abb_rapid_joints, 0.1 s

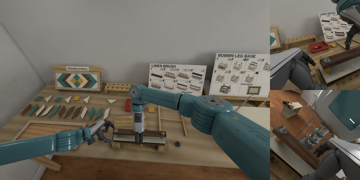R joints 75 -1 -93 56 106 -96 -122, 390 -3 889, 0 1 -100, -100 1 0, 66, tips 15 6 124, 22 87 126, 5 87 125. L joints 40 61 -79 120 8 -32 102, 392 147 866, 0 -57 -82, -100 0 0, 41, tips 15 -8 124, 15 -85 125, 6 -43 74. Torso joints 362. Base. Camera 134 4 1424, 74 4 -67, 5 -100 0
T_ROB_R: MoveAbsJ [74.7,-0.8,-92.9,56.2,106.0,-96.1,-122.3], vmax, fine, tool0;
T_ROB_R: g_MoveTo 66.3;
T_ROB_R: Set_thumb [15.4,6.1,124.4];
T_ROB_R: Set_index [21.6,87.5,125.6];
T_ROB_R: Set_middle [4.6,87.3,125.3];
T_ROB_L: MoveAbsJ [40.0,61.2,-79.1,119.9,8.1,-31.6,101.8], vmax, fine, tool0;
T_ROB_L: g_MoveTo 41.1;
T_ROB_L: Set_thumb [14.7,-8.1,124.4];
T_ROB_L: Set_index [14.6,-85.1,125.3];
T_ROB_L: Set_middle [6.2,-43.3,73.9];
Set_torso [361.7];
Set_base [0.0,0.0,0.0];

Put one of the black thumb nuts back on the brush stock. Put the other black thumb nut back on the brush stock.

T_ROB_R: MoveAbsJ [77.7,1.3,-90.1,61.6,107.9,-99.0,-117.9], vmax, fine, tool0;
T_ROB_R: Set_thumb [15.5,5.7,124.4];
T_ROB_R: Set_index [21.5,88.2,125.6];
T_ROB_R: Set_middle [4.6,87.6,125.3];
T_ROB_L: MoveAbsJ [41.0,66.0,-79.2,120.1,11.0,-27.2,100.3], vmax, fine, tool0;
T_ROB_L: g_MoveTo 40.8;
T_ROB_L: Set_thumb [14.7,-8.6,124.4];
T_ROB_L: Set_index [14.7,-85.6,125.3];
T_ROB_L: Set_middle [6.2,-43.7,73.3];
Set_base [0.0,0.1,0.0];
